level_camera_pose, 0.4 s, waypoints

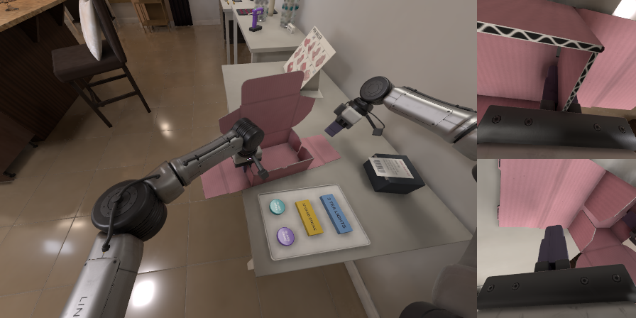R 353 434 439, -45 89 -11, -53 -36 -77, 0. L 26 506 326, 0 100 0, -95 0 -31, 3. Base. Head -22 55. Camera 532, 0 81 58, 100 0 0
R588609360455589489447464423000 L507626331500600500405500469003 B500500500 E500500

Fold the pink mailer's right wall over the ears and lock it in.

R603613367429566475440425471000 L506629331500600500405500468000
